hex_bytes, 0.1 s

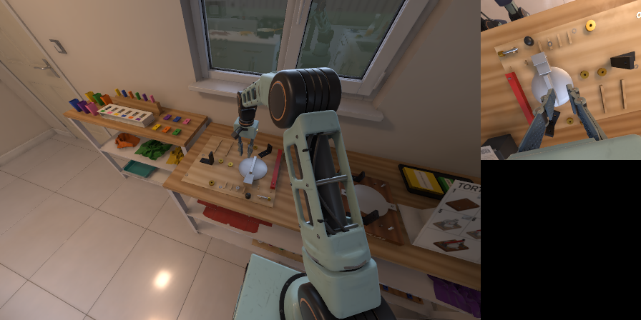R 25 578 560, 0 100 0, -95 0 33, 30. Base. Camera 730, 0 75 66, 100 0 0

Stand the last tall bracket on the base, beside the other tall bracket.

8258AA82B800800800C90800800800
